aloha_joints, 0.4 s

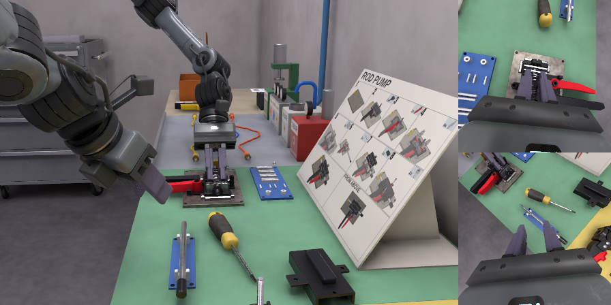R joints 52 86 -121 130 7 -14 -135, 265 -253 144, 42 49 -77, 76 -65 0, 36. L joints 43 39 -89 90 -33 -1 -148, 378 50 44, 0 -64 -77, -100 0 0, 17. Torso joints 508. Base. Camera 328 -848 388, 8 95 -31, 100 -9 0
[0.759, 0.680, -1.549, 1.567, -0.580, -0.025, -2.583, 0.18, 0.914, 1.492, -2.104, 2.267, 0.124, -0.249, -2.358, 0.38, 0.508, 0.000, 0.000, 0.000]

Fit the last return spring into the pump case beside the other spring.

[0.755, 0.679, -1.551, 1.555, -0.575, -0.019, -2.590, 0.00, 0.914, 1.492, -2.104, 2.267, 0.125, -0.249, -2.358, 0.38, 0.508, 0.000, 0.000, 0.000]
